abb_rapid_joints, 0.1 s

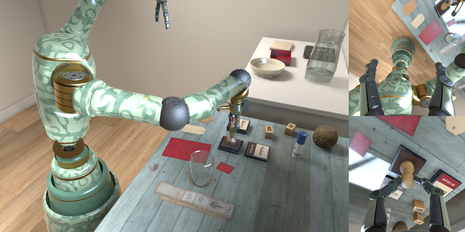R joints 90 41 -75 65 80 -95 -55, 522 -254 78, 0 0 -100, 20 98 0, 15, tips 0 -13 96, 0 14 97. L joints 157 1 -111 63 -31 103 -32, 355 -51 387, 0 0 -100, 0 -100 0, 83, tips 0 50 96, 0 -49 97. Torso joints 246. Camera 75 -867 596, 31 78 -54, 93 -37 0
T_ROB_R: MoveAbsJ [89.9,41.0,-74.6,65.3,79.8,-95.4,-55.5], vmax, fine, tool0;
T_ROB_R: g_MoveTo 15.4;
T_ROB_R: Set_thumb [0.0,-12.7,96.2];
T_ROB_R: Set_index [0.0,13.6,96.5];
T_ROB_L: MoveAbsJ [156.8,0.5,-111.4,63.1,-30.7,102.5,-32.3], vmax, fine, tool0;
T_ROB_L: g_MoveTo 83.2;
T_ROB_L: Set_thumb [0.0,49.7,96.4];
T_ROB_L: Set_index [0.0,-49.3,96.7];
Set_torso [246.4];

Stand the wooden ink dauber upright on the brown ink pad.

T_ROB_R: g_MoveTo 2.5;
T_ROB_R: Set_thumb [0.0,-13.7,96.7];
T_ROB_R: Set_index [0.0,14.1,96.5];
